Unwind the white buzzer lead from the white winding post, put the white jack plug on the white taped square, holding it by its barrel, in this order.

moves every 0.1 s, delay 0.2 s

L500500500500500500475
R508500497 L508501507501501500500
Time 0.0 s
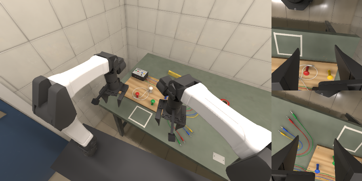C550 R535629302499600500407499537075 L465629334500600500407500537075

R521499492 L519504519504503499500
R533499486 L531507530506505499500
R541501483 L540509537507506499500
R543502482 L546512540508506499500
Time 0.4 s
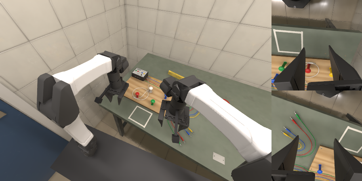C550 R539629300499600500407499537075 L470630338501600503408499540050

R541501483 L547515540508506498500
R530500487 L546517539508507498500
R516500493 L544518540508507499500
L543520541507505499500
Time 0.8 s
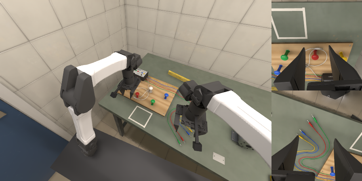C550 R555630294499600500407499538075 L487635353503599513412497547050

L543523541506503498500
L540525539505502497500
L535524535504501497500
L524518525503500498500
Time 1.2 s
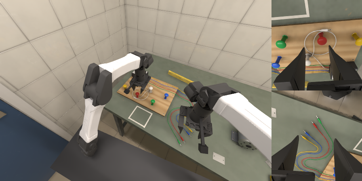C550 R558630293500600500407500537075 L503643369507597522415494552050

L512510513
hold
hold
L500504501500500501471
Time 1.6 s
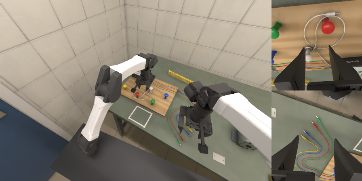C550 R558630293500600500407500537075 L511648377509596525415495552050

L499518502497500502500
L499533503495500502500
L501539503494500502500
L501537504495500502500
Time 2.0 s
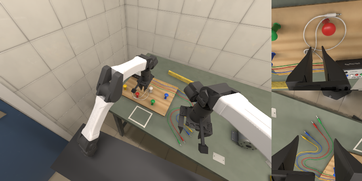C550 R558630293500600500407500537075 L511653377508597523415495552021

L500530502497500502500
L500523500498501502500
L500518499498500501500
L500517500498500501500
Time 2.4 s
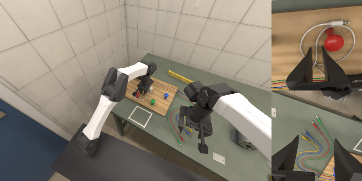C550 R558630293500600500407500537075 L511665378505598517415495552021

hold
L500513500
hold
hold
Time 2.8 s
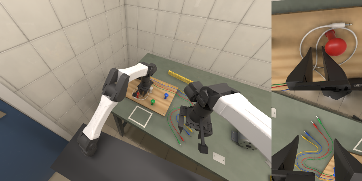C550 R558630293500600500407500537075 L511668378505599516415496552021

L500509500499500501496
L500506500
L499505501500500501496
L499506501
L498507501500500501497
L498507501
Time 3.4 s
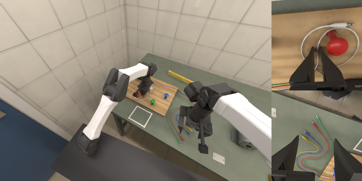C550 R558630293500600500407500537075 L511667378505599515415496552013

L497506501500500502497
hold
L497506501501500502497
hold
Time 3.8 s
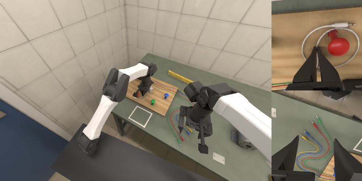C550 R558630293500600500407500537075 L511667378506599515415497552005

L497507501500500502500
hold
hold
L497506501500500502506
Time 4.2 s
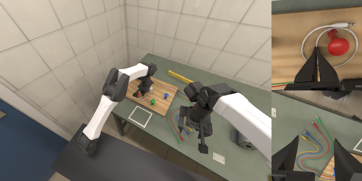C550 R558630293500600500407500537075 L511667378506599515415497552001

L497504502501501501507
L499489507503502498507
L501474513507506495500
L502462520513518494500
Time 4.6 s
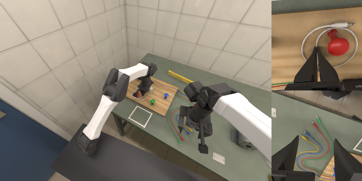C550 R558630293500600500407500537075 L511667378506599515415497552002

L501459525519531495500
L502464529523539498500
L505469531525541501500
L512475531526540504500
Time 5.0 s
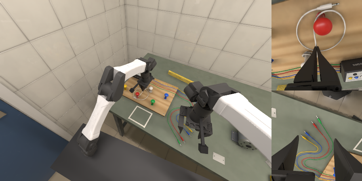C550 R558630293500600500407500537075 L512656384516595527427493568002

L519478531527539506500
L527482528527539509500
L534485522527538511500
L541487512526538515500
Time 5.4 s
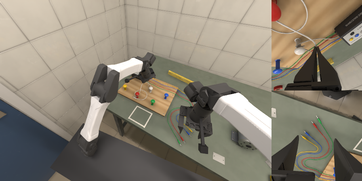C550 R558630293500600500407500537075 L515646396531584544471464589002

L546490500525536518500
L548493485522534520500
L546496471519530519500
L537498455515525516500
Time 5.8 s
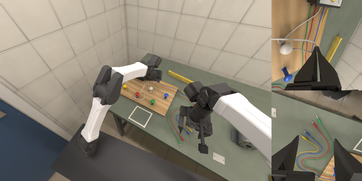C550 R558630293500600500407500537075 L530641401541575552523436573002

L524500442510518513500
L501498437506512510500
L479496441502507507500
L456496453500503505500
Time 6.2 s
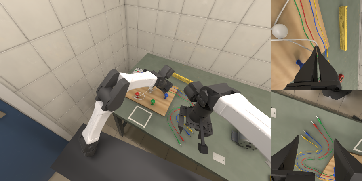C550 R558630293500600500407500537075 L544641385542574553558433547002

L442497468498501503500
L433498489498500502500
L432497508498500502500
L440496526500500500500
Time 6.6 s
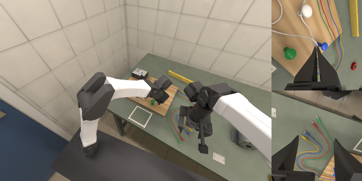C550 R558630293500600500407500537075 L530640367540576551566438543002

L452496539501500498500
L468496554504500496500
L484495563506501495500
L506495567508501494500
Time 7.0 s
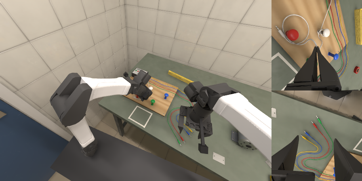C550 R558630293500600500407500537075 L508638375539577550566438543002

L524496563508501493500
L541497553508500493500
L552498541508500493500
L561497525507500494500
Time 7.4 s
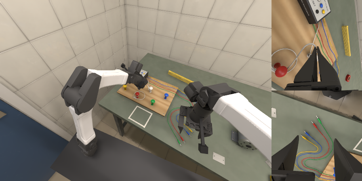C550 R558630293500600500407500537075 L508637398546569557561429536002

L565495510505501495500
L565494492504501497500
L561495477503500498500
L554498461
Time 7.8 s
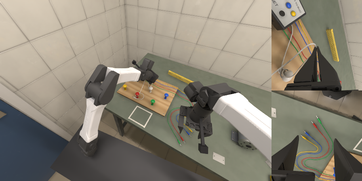C550 R558630293500600500407500537075 L529635409551560562555422530002

L545499449
L531499440498500501500
L516499436496500503500
L499499435495500505500
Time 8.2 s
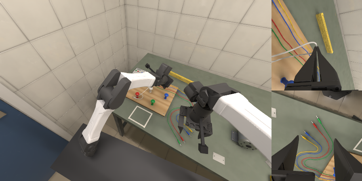C550 R558630293500600500407500537075 L550634397552557564554420528002

L486501435494499505500
L470502439493499506500
L457502446492499506500
L446502457488496506500
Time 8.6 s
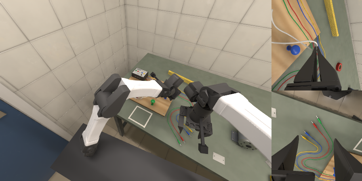C550 R558630293500600500407500537075 L552634372549564560558425533002

L439503466484492504500
L434504479478486500500
L430505491474481497500
L431505504471476495500
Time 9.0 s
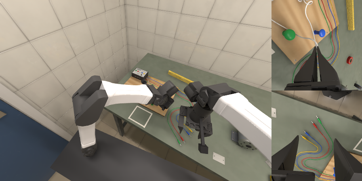C550 R558630293500600500407500537075 L534635355541575551561435546002

L434506514470472494500
L440508524470468493500
L444509532470465492500
L450511536470463492500
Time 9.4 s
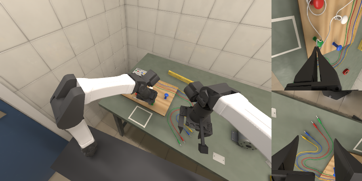C550 R558630293500600500407500537075 L508637356534588533539455581002

L454511538470463492500
L460511543470463492500
L466513549470463492500
L474518553474463489500
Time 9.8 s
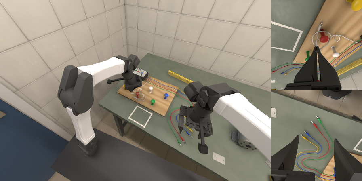C550 R558630293500600500407500537075 L489641369533594513493489599002

L480523555479463486500
L489528557485462482500
L498533555490464481500
L505538543492469483500
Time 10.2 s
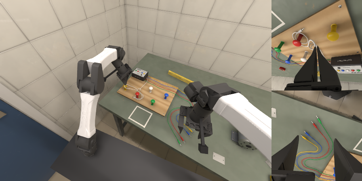C550 R558630293500600500407500537075 L479647389544590501449525582002

L508539529493477487500
L507527515495487492500
hold
hold
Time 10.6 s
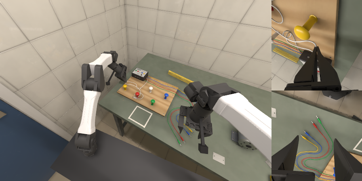C550 R558630293500600500407500537075 L479660406560579513429546553002

hold
L500501499500500500524
hold
hold
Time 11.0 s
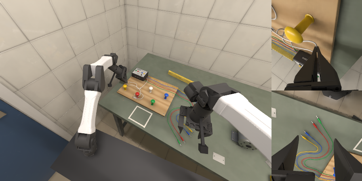C550 R558630293500600500407500537075 L480663408562577514428549549002

hold
L499497500500499500500
L489486498
L481474495498496501500
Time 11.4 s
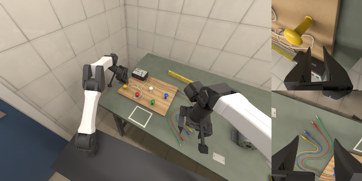C550 R558630293500600500407500537075 L480664407562577514428549549026

L485469490491484506500
L497470485483471512500
L508474480478463516500
L517478474478461516500
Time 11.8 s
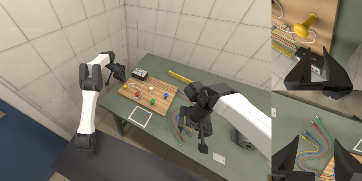C550 R558630293500600500407500538075 L476656405559580515423549541026

L521484468480459516500
L522490463482458517500
L522497456485457517500
L521504450489457517500
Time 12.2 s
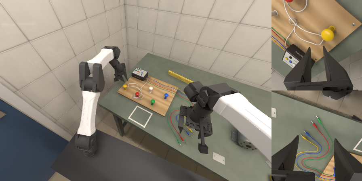C550 R558630293500600500407500537075 L481648396533593513408535485026

L519510451491460516500
L516514458493466514500
L510511474496478509500
L504505488498490505500
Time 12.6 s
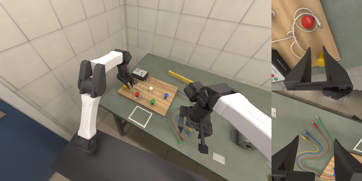C550 R558630293500600500407500537075 L489649378506600507426509433026

L501501497
hold
L499502500500498499497
L497513503497489495500
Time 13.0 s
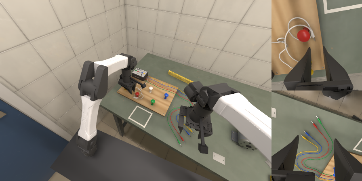C550 R558630293500600500407500538075 L492651372497600504440501420026

L496525506495480491497
L497531507496481491497
L499532505497488494497
L500526502499495497497
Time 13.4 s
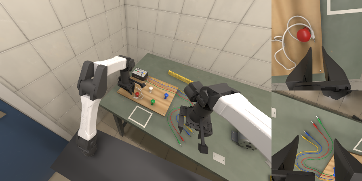C550 R558630293500600500407500537075 L491656373502600500451502413021

L503518499
L505511497
L508508496
L510505495
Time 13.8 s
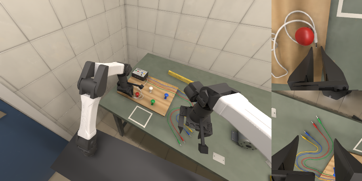C550 R558630293500600500407500537075 L491665374508600499460502408017

L510502495
L507501497
hold
hold
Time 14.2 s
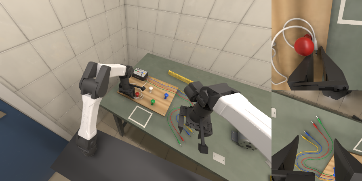C550 R558630293500600500407500537075 L494667372508600499460502408017

hold
L500500500500500500494
hold
L501500500500500500496
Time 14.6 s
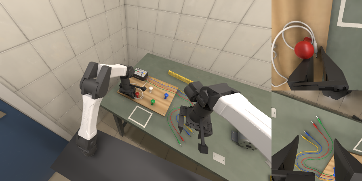C550 R558630293500600500407500537075 L495668372508600499460502408017

hold
L500500500500500500497
hold
hold
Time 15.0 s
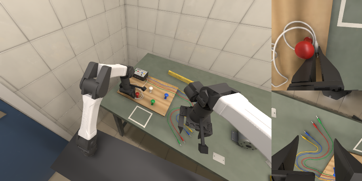C550 R558630293500600500407500537075 L495667372508600499460502409007

hold
L494490492500499501500
L489480481500499502500
L493480464
L500487451
L510497445
